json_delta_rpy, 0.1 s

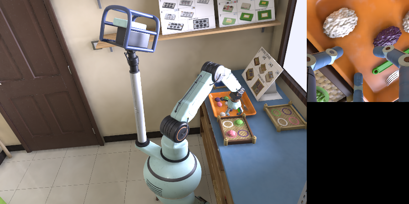R 590 -43 33, 19 16 -97, 93 -33 13, 59, tips 0 -37 146, 33 19 146, -32 20 146. Base. Camera -710 -619 1181, 55 60 -58, 66 -74 -14

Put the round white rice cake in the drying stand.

{"arm": {"position": {"x": -7.1, "y": -5.5, "z": 0.0}, "grip": 0.43}}
